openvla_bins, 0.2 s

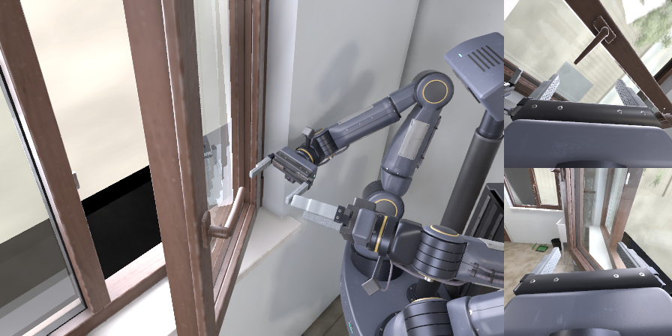R 50 44 1111, -67 51 -54, -74 -52 43, 110. L 93 73 770, -90 -27 34, -26 -27 -93, 110. Camera 1921, 1 -79 -61

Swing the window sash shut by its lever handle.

128 128 128 128 128 128 255 119 121 145 93 100 133 255
